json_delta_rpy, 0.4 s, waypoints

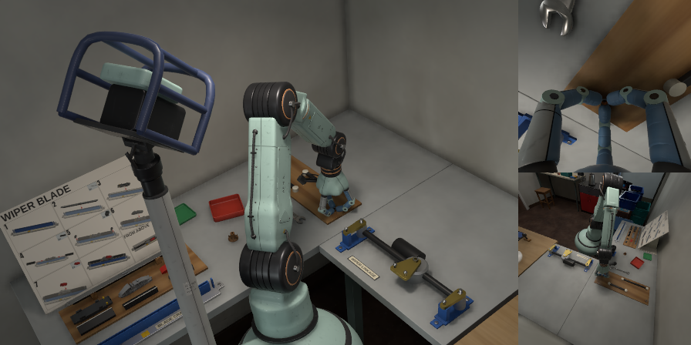R 254 -312 7, 0 0 -100, 40 -92 1, 10, tips 0 -13 132, 11 6 132, -11 6 132. Base. Camera -1026 301 1227, 77 -24 -59, -39 -91 -13

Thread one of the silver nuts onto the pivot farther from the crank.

{"arm": {"position": {"x": 0.0, "y": 0.3, "z": 7.3}, "rotation": {"roll": 0.1, "pitch": 0.0, "yaw": 0.0}, "grip": 0.00, "thumb": {"thumb_x": 0.0, "thumb_y": 5.7, "thumb_z": -4.0}, "index": {"index_x": -8.4, "index_y": -4.8, "index_z": -6.1}, "middle": {"middle_x": 7.9, "middle_y": -4.6, "middle_z": -6.0}}, "base": {"forward": -0.1, "left": 0.0, "turn_left": 0.0}}
